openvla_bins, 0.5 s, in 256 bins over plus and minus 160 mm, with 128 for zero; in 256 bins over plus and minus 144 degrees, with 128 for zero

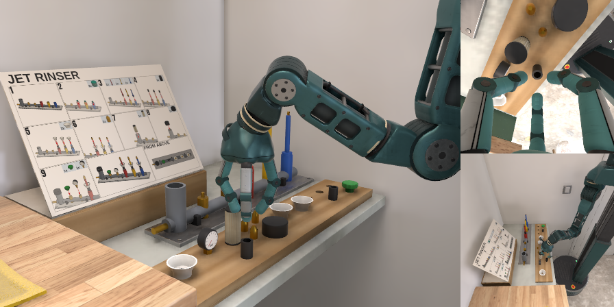R 31 99 789, 0 97 25, 82 14 -56, 34, tips 0 -25 153, 22 13 153, -22 13 152. Base. Camera 382, 0 -97 -25

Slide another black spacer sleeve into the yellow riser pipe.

128 147 128 128 127 128 58 128 128 128 128 128 128 128 128 128 128 128 128
